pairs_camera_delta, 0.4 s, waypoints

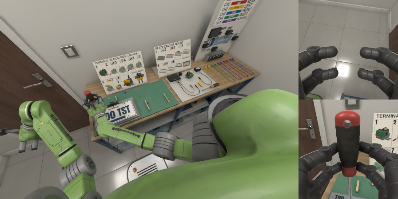R -370 -3 642, -59 -63 51, 81 -48 34, 25, tips 18 -20 146, 18 21 147, -18 18 146, -18 -16 146. L -617 222 505, -60 70 37, -52 -70 48, 30, tips 18 23 130, 18 -23 131, -18 -23 130, -18 23 130. Base. Camera 759, 0 -57 -82

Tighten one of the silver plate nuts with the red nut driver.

R: position x=+3 y=-2 z=-1 rotation rx=-0.1 ry=-14.4 rz=-20.4 grip=-15 thumb thumb_x=+0 thumb_y=+26 thumb_z=-12 index index_x=+0 index_y=-41 index_z=-23 middle middle_x=+0 middle_y=-37 middle_z=-22 ring ring_x=+0 ring_y=+34 ring_z=-18 | L: position x=+0 y=+0 z=+0 rotation rx=+0.0 ry=+0.0 rz=+0.0 grip=+1 thumb thumb_x=+0 thumb_y=+0 thumb_z=+0 index index_x=+0 index_y=+0 index_z=-1 middle middle_x=+0 middle_y=+0 middle_z=+0 ring ring_x=+0 ring_y=+0 ring_z=+0 | base forward=+0 left=+0 turn_left=+0.0
